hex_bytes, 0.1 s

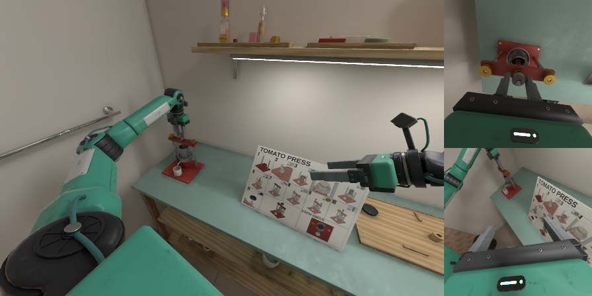R 269 272 279, -60 58 56, 78 25 57, 110. L -228 421 714, 0 100 0, 89 0 -45, 34. Base. Camera 656, 0 58 81, 100 0 0

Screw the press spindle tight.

8008008008008008000008008047FE80180A557B1A800800800
